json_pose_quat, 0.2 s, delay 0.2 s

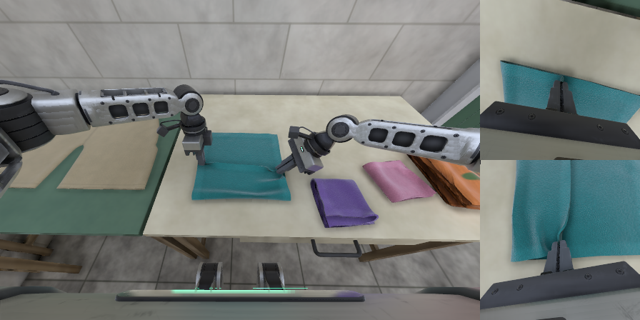R 413 -132 809, 1 55 -84, 99 14 10, 3. L 446 130 811, -13 0 -99, 99 -1 -13, 3. Base. Head 0 52. Camera 115 0 1238, 62 0 -79, 0 -100 0
{"right": {"position": [0.413, -0.132, 0.809], "rotation": [0.180, -0.618, -0.732, -0.221], "gripper": 0.003}, "left": {"position": [0.446, 0.130, 0.811], "rotation": [0.048, -0.709, -0.702, 0.047], "gripper": 0.003}, "base": [0.000, 0.000, 0.000], "head": [0.001, 0.907]}

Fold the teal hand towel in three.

{"right": {"position": [0.414, -0.132, 0.809], "rotation": [0.182, -0.620, -0.731, -0.220], "gripper": 0.018}, "left": {"position": [0.448, 0.130, 0.811], "rotation": [0.050, -0.709, -0.702, 0.049], "gripper": 0.018}}
